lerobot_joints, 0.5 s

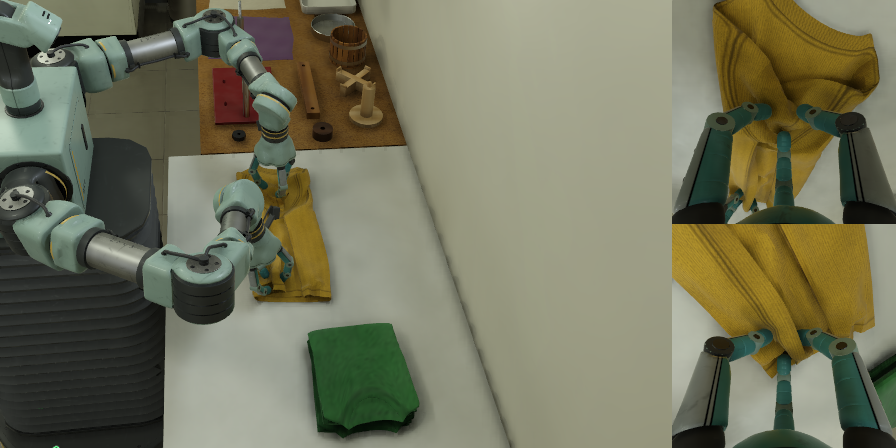R joints 99 40 -109 123 -133 88 -59, 468 -170 821, 26 0 -97, 48 -87 13, 29, tips 0 -23 146, 18 10 146, -20 12 146. L joints 93 27 -96 99 -120 103 84, 501 101 843, 1 0 -100, 71 70 0, 34, tips 0 25 147, 22 -12 146, -22 -12 146. Torso joints 260. Base. Camera 380 -1160 1995, 15 69 -71, 99 -15 6
{"right_j1.pos": 99.4, "right_j2.pos": 40.1, "right_j3.pos": -109.3, "right_j4.pos": 123.3, "right_j5.pos": -132.6, "right_j6.pos": 87.8, "right_j7.pos": -59.1, "right_grip.pos": 20, "right_thumb_x.pos": 0.0, "right_thumb_y.pos": -23.4, "right_thumb_z.pos": 146.4, "right_index_x.pos": 18.0, "right_index_y.pos": 10.3, "right_index_z.pos": 146.3, "right_middle_x.pos": -20.0, "right_middle_y.pos": 11.6, "right_middle_z.pos": 146.1, "left_j1.pos": 93.5, "left_j2.pos": 27.0, "left_j3.pos": -95.7, "left_j4.pos": 98.9, "left_j5.pos": -120.1, "left_j6.pos": 102.5, "left_j7.pos": 84.4, "left_grip.pos": 24, "left_thumb_x.pos": 0.0, "left_thumb_y.pos": 25.1, "left_thumb_z.pos": 146.5, "left_index_x.pos": 21.8, "left_index_y.pos": -12.2, "left_index_z.pos": 146.4, "left_middle_x.pos": -21.5, "left_middle_y.pos": -12.4, "left_middle_z.pos": 146.4, "t1.pos": 259.9, "forward.pos": 0.0, "left.pos": 0.0, "turn_left.pos": 0.0}

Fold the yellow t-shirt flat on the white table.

{"right_j1.pos": 99.4, "right_j2.pos": 40.1, "right_j3.pos": -109.3, "right_j4.pos": 123.3, "right_j5.pos": -132.6, "right_j6.pos": 87.8, "right_j7.pos": -59.1, "right_grip.pos": 21, "right_thumb_x.pos": 0.0, "right_thumb_y.pos": -23.1, "right_thumb_z.pos": 146.4, "right_index_x.pos": 18.0, "right_index_y.pos": 10.2, "right_index_z.pos": 146.4, "right_middle_x.pos": -20.5, "right_middle_y.pos": 11.5, "right_middle_z.pos": 146.3, "left_j1.pos": 91.5, "left_j2.pos": 26.5, "left_j3.pos": -96.2, "left_j4.pos": 99.0, "left_j5.pos": -121.4, "left_j6.pos": 101.1, "left_j7.pos": 85.9, "left_grip.pos": 24, "left_thumb_x.pos": 0.0, "left_thumb_y.pos": 25.2, "left_thumb_z.pos": 146.5, "left_index_x.pos": 22.1, "left_index_y.pos": -12.3, "left_index_z.pos": 146.5, "left_middle_x.pos": -21.9, "left_middle_y.pos": -12.5, "left_middle_z.pos": 146.5, "t1.pos": 259.8, "forward.pos": 0.0, "left.pos": 0.0, "turn_left.pos": 0.0}
